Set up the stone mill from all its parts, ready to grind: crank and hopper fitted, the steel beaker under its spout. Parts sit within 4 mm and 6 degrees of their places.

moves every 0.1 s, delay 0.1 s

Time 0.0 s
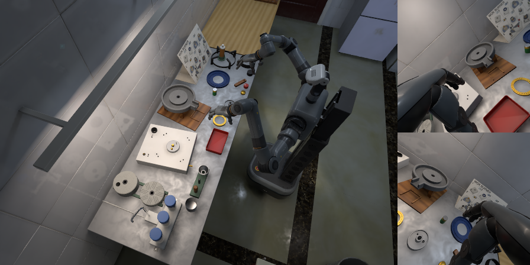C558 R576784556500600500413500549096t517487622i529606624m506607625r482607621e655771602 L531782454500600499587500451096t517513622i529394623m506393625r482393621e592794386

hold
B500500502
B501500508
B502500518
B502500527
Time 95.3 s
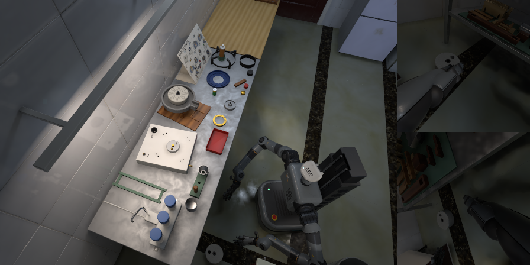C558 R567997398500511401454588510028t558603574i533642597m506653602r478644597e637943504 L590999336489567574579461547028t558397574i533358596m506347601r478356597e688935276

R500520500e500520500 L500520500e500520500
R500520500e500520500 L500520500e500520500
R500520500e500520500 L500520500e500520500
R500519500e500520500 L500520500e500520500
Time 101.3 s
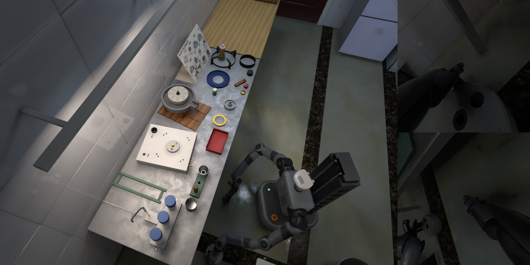C558 R568999398500511401454588510028t558603574i533642597m506653602r478644597e637972504 L526999296497600495547506588000t558397574i529395624m506390624r482397621e622978315

L506508513i501494498
L507506515
L507505517501501499500i499505502
L507505519
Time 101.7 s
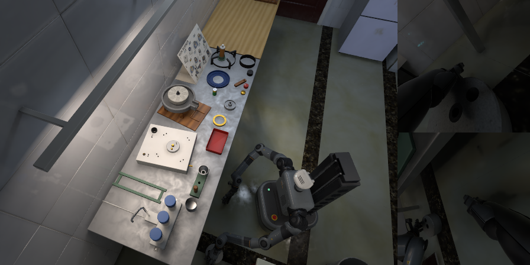C558 R568999398500511401454588509028t558603574i533642597m506653602r478644597e637972504 L527999299497600494546506588000t558397574i530382618m506390624r482395620e623980314

R500500501 L509505521502501499500r500504501
L511505524502501499500r501506502e506503494
L513505529502502498500r501509503
L515505534502502498500r501511503
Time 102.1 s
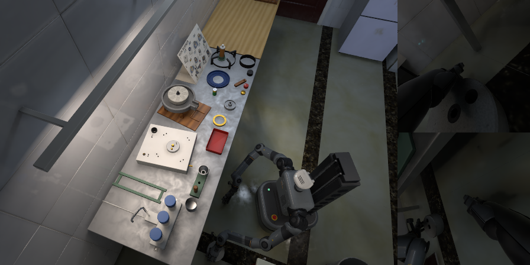C558 R568999399500511401454588509028t558603574i533642597m506653602r478644597e637972504 L530999306498600496547504588000t558397574i530383618m506390624r482393620e625980312

L517504538503501498500r501513503
L518505539503501498500r501514503
L518505539503502498500
L519505539504502498500
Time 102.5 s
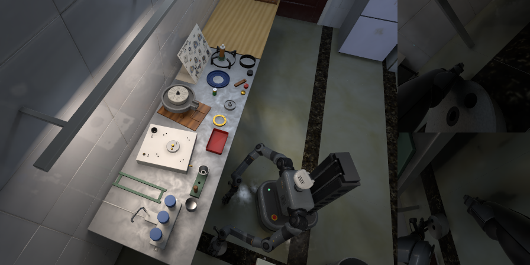C558 R568999399500511401454588509028t558603574i533642597m506653602r478644597e637972504 L536999319499600498549502587000t558397574i530387620m506390624r482394621e628983311

R500500499 L519504540504502498500
L519504540504502498500e504506505
L519504540504501497500i500503501e503505506
L520504538503501497500r501514503
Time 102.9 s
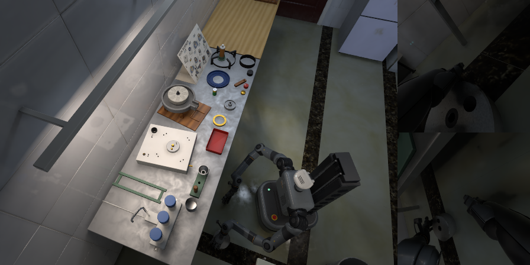C558 R568999398500511401454588510028t558603574i533642597m506653602r478644597e637972504 L542999332501600502551498586000t558397574i530390622m506390624r482393620e630985312

L520504539503501498500i500501500
L520504539504502498500r501514503
L520503538504502497500r501514503
L521503538504501497500r501514503
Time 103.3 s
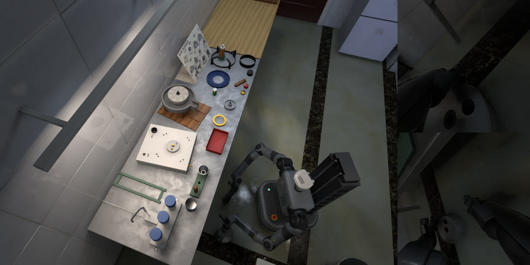C558 R568999399500511401454588510028t558603574i533642597m506653602r478644597e637972504 L548999345503600505554494584000t558397574i529391622m506390624r482390619e632988314

L521503539504501498500r501514503e503506510
L521503537504501498500
L521502537504501498500i500499500
L521502535503501497500
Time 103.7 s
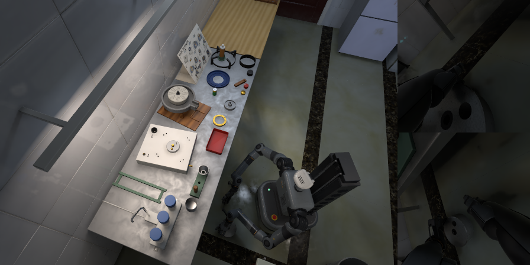C558 R568999399500511401454588510028t558603574i533642597m506653602r478644597e637972504 L555999358506600508556490582000t558397574i529393623m506389624r481387617e633990318

L519502531503501498500i500499500m500501501
L516502526503500498500
L513502521
L511502517r502519506
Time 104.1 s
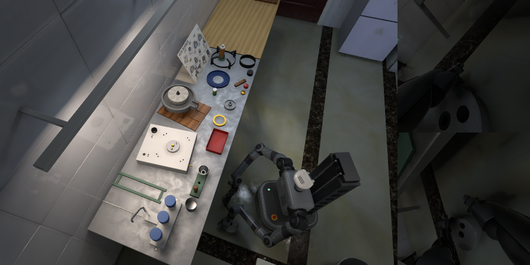C558 R568999398500511401454588510028t558603574i533642597m506653602r478644597e637972504 L560999367508599510558488580000t558397574i529393623m506389625r481385616e634991321

L506501507
L500499499m500501500
L494497491502498499500m500500499
L492494487r501513503e496495491
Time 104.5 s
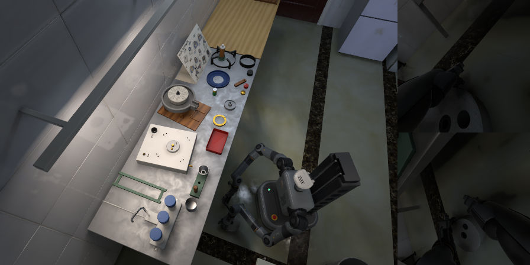C558 R568999399500511401454588510028t558603574i533642597m506653602r478644597e637972504 L559999366509599511558486580000t558397574i529394623m506391625r482395621e634991320

L493486490502499499500r501509502
L496479494502499499500
L498478496502500499500
L499480499502500498500r500501500
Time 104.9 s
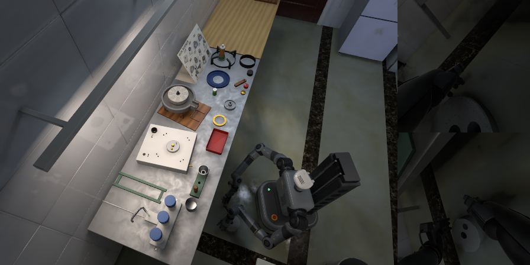C558 R568999399500511401454588510028t558603574i533642597m506653602r478644597e637972504 L557999364510599514557483580000t558397574i529394623m506390624r483404623e633989316

R500500499 L499484499
L500489500501500499500
R500500500 L500495500
L500498500
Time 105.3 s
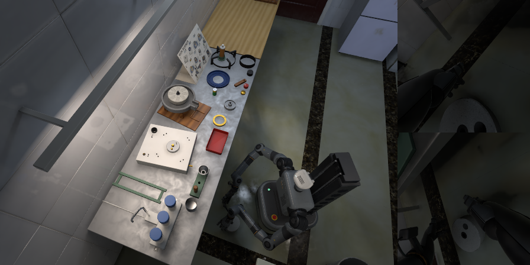C558 R568999398500511401454588510028t558603574i533642597m506653602r478644597e637972504 L557999363511598516557481580000t558397574i529394623m506390624r483405622e633988315

hold
hold
Li502484492m500475492r497473492
Li504463473m500462482r495455479
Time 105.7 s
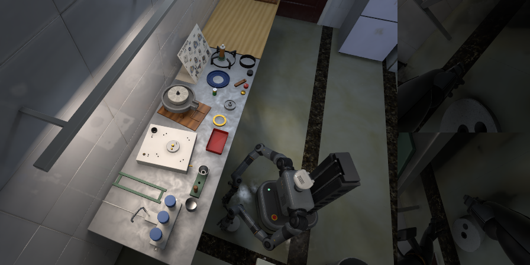C558 R568999398500511401454588510028t558603574i533642597m506653602r478644597e637972504 L557999363511598515557481580000t558397574i529391622m506385623r483400622e633988315

Li504467476m500468484
Lm500482487
Lm500491492r499491491
Li500499498
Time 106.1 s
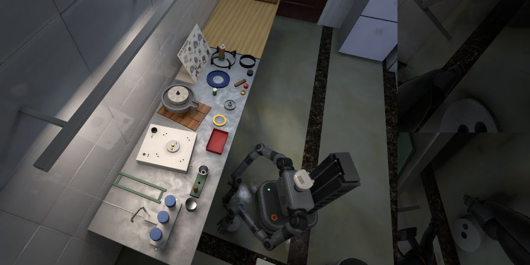C558 R568999398500511401454588510028t558603574i533642597m506653602r478644597e637972504 L557999363511598515557481580026t558397574i533359599m506350605r479360601e633988315

Li500499498
Li500498498r500498498
hold
L500500500501499500500
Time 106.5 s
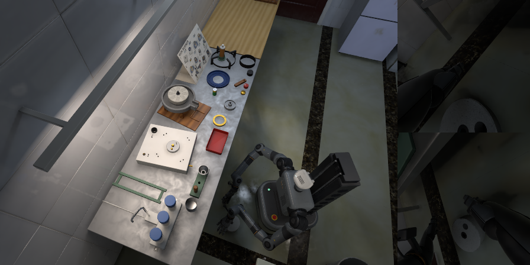C558 R568999398500511401454588510028t558603574i533642597m506653602r478644597e637972504 L557999363511598515557481580028t557397574i533357596m506348602r478356597e633988315

R500498498 L502496498504498499500i500500499
R501497496500500499500 L504492496508496499500i500499498
R502497493 L506489493513494498500i500500499
R503499491501501498500 L509488490517492497500i500500501e518502481
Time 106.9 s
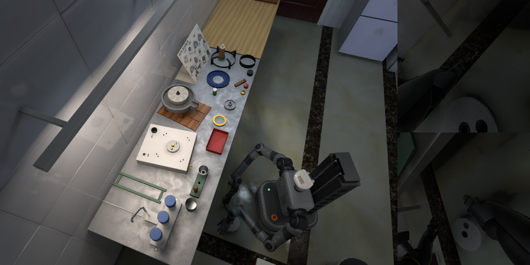C558 R568999397500511401455589510028t558603574i533642597m506653602r478644597e636971504 L559999362512595528551470580029t557397574i533356595m506348602r478355597e637989312

R502499489 L511487489521490497500e524502479
R502499489501501498500 L512487489523489498500
R503500488501501498500 L512488489524489499500i500501500
R503501488500501498500 L512488489524489499500i500499499
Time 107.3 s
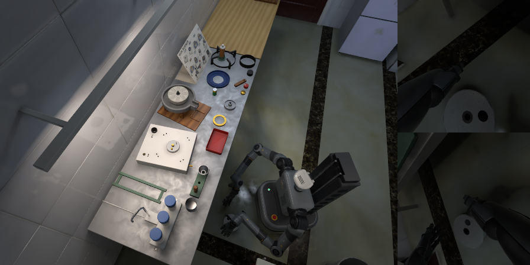C558 R569999392499512401458590512028t558603574i533642597m506653602r478644597e631970502 L564999359507580559538443573028t558397574i533357597m506348602r478356597e649991304

R502501488500501498500 L513488489523489500500i500500499
R503501489501501497500 L513489489523489501500
R503501488 L514490489524489502500i500501501
R502502488500501498500 L514490490523489503500
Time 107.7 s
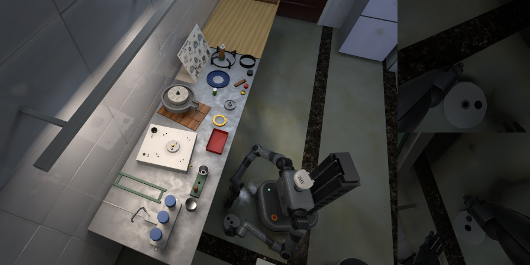C558 R570999387498513401461591512028t558603574i533642597m506653602r478644597e628970500 L569999355493554584529420553028t558397574i533357596m506348602r478356597e667994301

R502503489500501498500 L513491491522489504500
R502502489501501498500 L512492492521490505500
R502502491501501498500 L511494493518491505500e532501505
R502503493 L508496495514493504500e525500505
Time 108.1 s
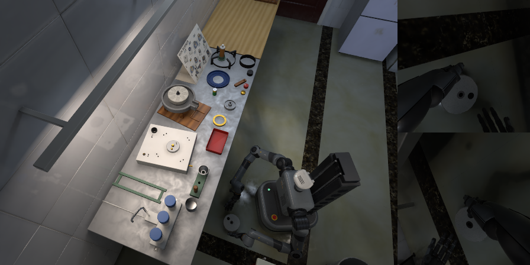C558 R571999382497513401464592514028t558603574i533642597m506653602r478644597e625970497 L574999352477525594529409531028t558397574i533357597m506348602r478356597e684995303

R501504495500500499500 L506499496510495502500
R501503496 L505500497507496502500
R501502498 L503501499504498501500
hold
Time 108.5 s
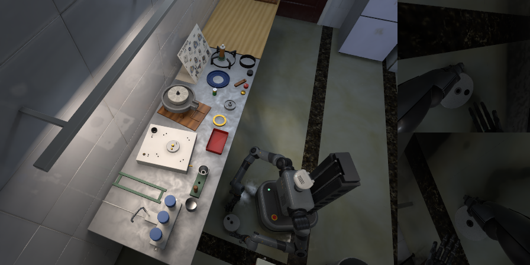C558 R572999380497513401465593513028t558603574i533642597m506653602r478644597e624971496 L576999351471513595530407522028t558397574i533357597m506348602r478356597e689995306

L500500500
hold
R500502500 L500501500
R500510499 L500509501
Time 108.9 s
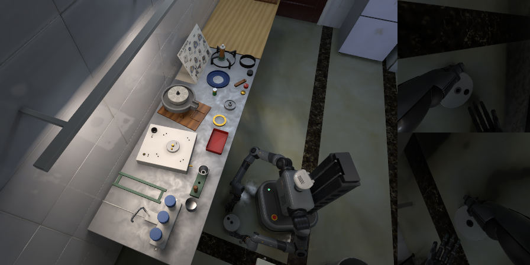C558 R572999380497513401465593514028t558603574i533642597m506653602r478644597e624972495 L576999351471513595530407522028t558397574i533357597m506348602r478356597e689995306

R501519498500501499500 L500519502
R501524498 L500524502
R500524498 L500524502
R501519495498500499500 L500519505501501500500
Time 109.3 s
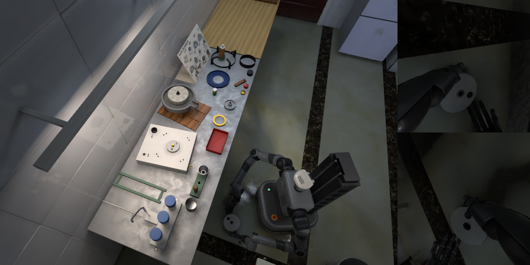C558 R572999379496513401466593514028t558603574i533642597m506653602r478644597e626977492 L576999352471513595530407522028t558397574i533357597m506348602r478356597e689997308

R501511492497500499500 L499511509502501500500
R501505490496501500500 L498503511504500500500m500500499
R502499487494500500500 L499500514506500500500m500501501r500501501
R503497483493500499500 L499499518507500501500
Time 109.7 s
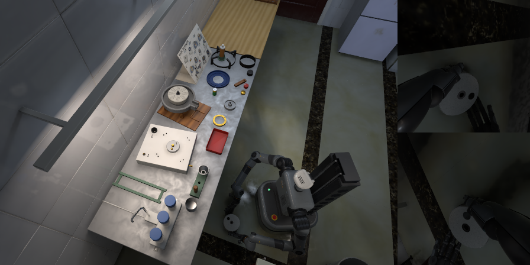C558 R572999377496509401466594510030t558603574i533642597m506657596r478648591e628981489 L575999354471510595530407519030t558397574i533357597m506343596r478351591e687998309

R504496480492500499500m500496505r501495506 L499498521509500501500m500505506
R505495477490499499500m500494508r501493510 L498498524511501501500m500507510r501505507
R506495475488498499500m500492511r501490513 L499499525513502501500m500510513r501508511
R505493476m500490514r501488516 L499499524m500513517r501510514
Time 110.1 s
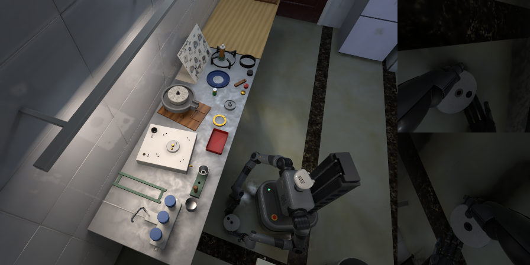C558 R572999374497509400463592509033t558603574i533643596m506662589r477654582e628982487 L574999357469510595530407519034t558397574i533356595m506337587r477345582e687998311

Rm500485519r502485521 Lm500515520r502513518
Rm500484520 Lm500517522r502514520
Rm500486517r502482523 Li500502502m500519523r502516522
R504489479m500486517r502484520 Li500502503m500520524r502517523
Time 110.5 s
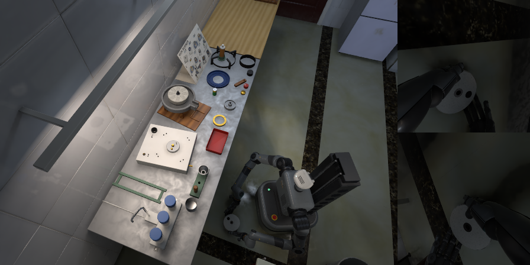C558 R572999375499511401460591510032t558603574i533643596m506660591r477653585e627981487 L574999357469512594529407521034t558397574i533356595m506338588r477346582e687998311

Rm500485517r502483521 Li500503503m500521525r502519524
R504488477m500484518r502482521 Lr502519524
Rm500483519 Lm500522525r502520524
Rm500482519r502480522 Lm500523525r503521524
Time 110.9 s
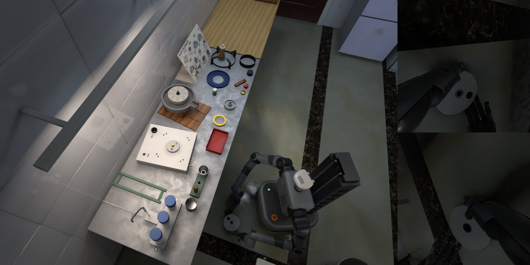C558 R572999375499511401460591511031t558603574i533643596m506659593r477652586e627981487 L574999357469513594529407522032t558397574i533358597m506339591r477347585e687998310

Rm500482520r502479523 Lm500523525r503524526
R504487477m500481520r502479523 Li500501501m500525526r503525526
Rm500481520r503477524 L500497523m500526526r503527527
Rm500480521r503476525 Li500499499m500526526r503528527
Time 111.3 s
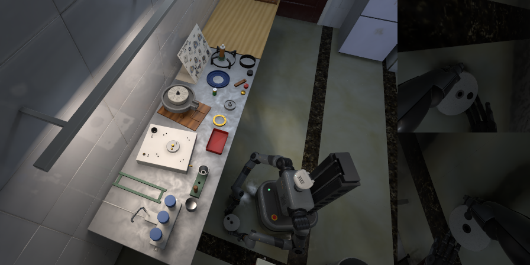C558 R572999375499511401460591511031t558603574i533643596m506658594r477651588e627981487 L574999356469513594529407523030t558397574i533359598m506341594r477350589e687998310

Rm500479521r503475525 Lm500525524r503531528
R506486476m500479522r503474526 L500496524m500527525
Rm500477522r503473526 L500495524i500499499m500528525r504532528
R506486476m500476523r503471526 Lm500529525r503530526
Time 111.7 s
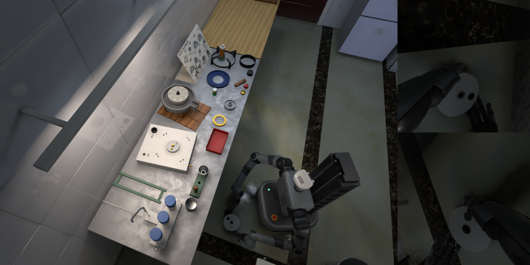C558 R572999376498512401460591511030t558603574i533643596m506656597r478649590e627981488 L575999356469513594529407523030t558397574i533358597m506344597r478352592e688998310

Rm500474523r503470526 L499494525m500530525r503531526
Rm500474523r503470526 L499494524r504532526
R507484474m500474522r503470526 Lm500530524
Rm500474522r503470525 Lm500530524r503532525
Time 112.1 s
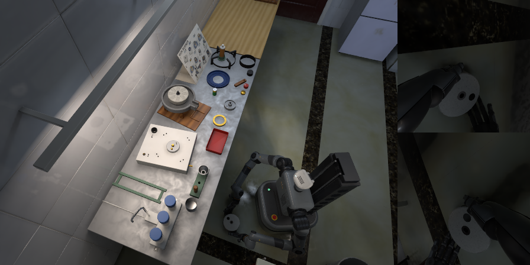C558 R571999377498512401461591512029t558603574i533643596m506654600r478647593e628981488 L575999355470513594529407522029t558397574i533357596m506346599r478354595e687998310

Rr503469525 Lm500531524
Rm500474522r504468525
hold
Rm500474521 Lm500530524
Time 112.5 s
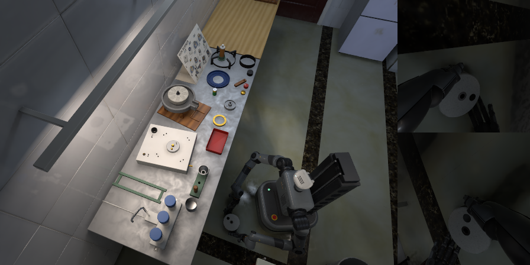C558 R571999377497512401461591512028t558603574i533643596m506653601r478646594e628981488 L575999355470513594529407522028t558397574i533357596m506347601r478355596e687998310

R508481470 L499490526
R508479470m500475520 L498487526m500530523
R508474470m500475520 L497482525m500530523
R507468469 L496477525
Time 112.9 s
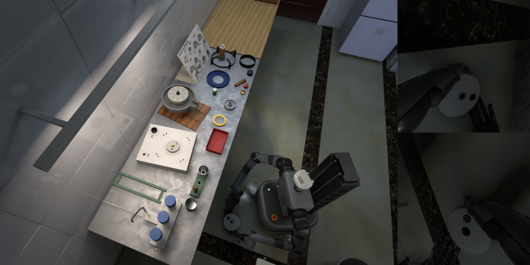C558 R571999378497512401461591512028t558603574i533643596m506653602r478646594e627980489 L575999355470513594529407522028t558397574i533357596m506347601r478355596e688998309

R506463468 L496473524
R506461468 L495471523
R506458467r503470524 L494467523
R507457468484503492500 L494464523
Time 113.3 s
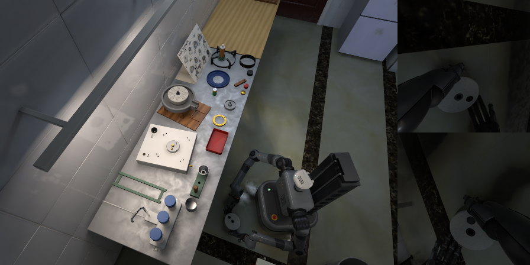C558 R569999377497512401461591512028t558603574i533643596m506652603r478647593e623974491 L574999355470513594528406522028t558397574i533357596m506348602r478355596e687997308

R507454468m500476518 L494461523515504504500
R508453469r503469525e500506494 L494460522m500527520
R510455470r504467527e500505495 L496461521m500526517
R506463481488501494500m500504498r501487510e501503499 L496468506m500496497r500499499
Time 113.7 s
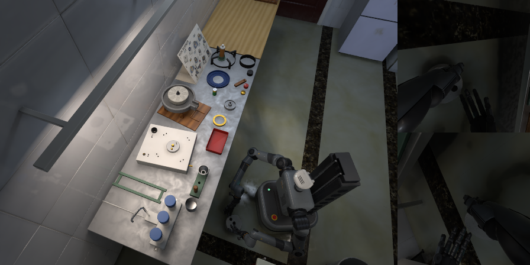C558 R569999370494504400466594506016t558603574i533643596m506629620r481621615e618969491 L572999360472505596531406514014t558397574i533357596m506375623r481383618e684997307

R501465494m500516489r499511493 L496467499507501501500m500477483r498480486
R498466498m500517488r498523483 L496466497m500474480r498479485
R497466497m500512491r498519484 L496467497502501500500m500483486
R497467498499501500500m500510491r499513488 L496468498m500492493r499491492
